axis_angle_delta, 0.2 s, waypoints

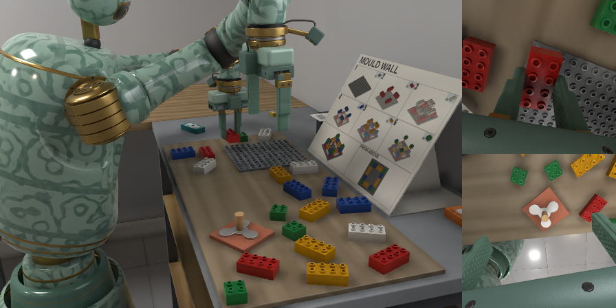R 402 -415 238, 0 0 -100, 0 -100 0, 110. L 497 37 64, -1 0 -100, 100 1 -1, 30. Base. Camera 63 -1149 459, 32 88 -34, 93 -35 -3

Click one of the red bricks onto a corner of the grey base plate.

right position: 0.0 0.0 0.0
left position: 1.1 -1.7 -0.8; rotation: -0.05 -0.06 -1.00 6.0; gripper: 0.0
base: 0.0 0.0 0.0
